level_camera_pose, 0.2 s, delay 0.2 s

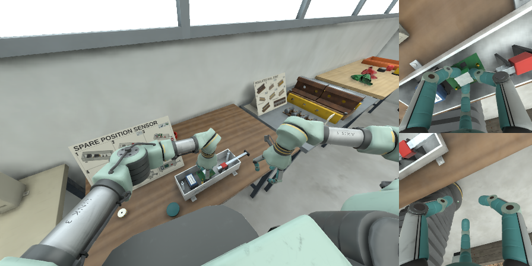R 289 513 299, 0 100 0, 91 0 -41, 57, tips 0 -36 147, 32 18 147, -32 18 147. L 34 616 362, -1 100 1, 86 1 52, 21, tips 0 16 144, 16 -10 144, -18 -10 145. Base. Head -20 43. Camera 672, 0 69 72, 100 0 0
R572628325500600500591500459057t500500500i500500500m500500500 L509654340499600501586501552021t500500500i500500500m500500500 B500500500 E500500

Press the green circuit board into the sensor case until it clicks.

L508653340499600500585501552022t500502500i501500500m499500500
